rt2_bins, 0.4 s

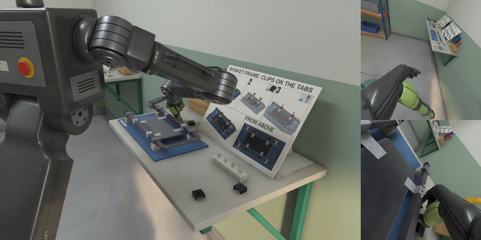R 529 -193 17, 28 -32 -90, 75 66 0, 11, tips 15 29 124, 15 67 125, 7 44 68, -9 40 60, -21 40 54. L 333 481 368, 57 -50 -65, -45 -85 27, 96, tips 15 12 123, 21 -106 124, 4 -106 125, -13 -107 122, -28 -104 102. Base. Camera -515 -598 467, 87 33 -37, 36 -93 0

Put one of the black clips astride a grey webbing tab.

0 125 130 154 141 137 137 255 128 128 128 128 128 128 128 128 126 127 129 127 127 128 126 128 128 128 128 128 128 0 128 128 128 128 128 128 128 128 128 128 128 128 128 128 128 128 128 128
